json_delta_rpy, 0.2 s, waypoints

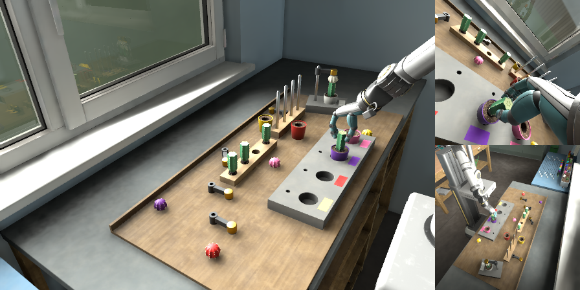R 380 -258 108, 0 0 -100, 96 -26 0, 20, tips 13 24 104, 20 56 105, 5 56 105. Base. Camera 149 635 615, 51 -69 -52, -82 -57 -5

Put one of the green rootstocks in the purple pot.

{"arm": {"position": {"x": -0.5, "y": 0.1, "z": 0.4}, "grip": 0.07, "thumb": {"thumb_x": 0.0, "thumb_y": 4.5, "thumb_z": -1.0}, "index": {"index_x": 0.0, "index_y": -2.5, "index_z": -0.5}, "middle": {"middle_x": 0.0, "middle_y": -2.0, "middle_z": -0.5}}, "base": {"forward": 0.1, "left": 0.2, "turn_left": 0.0}}
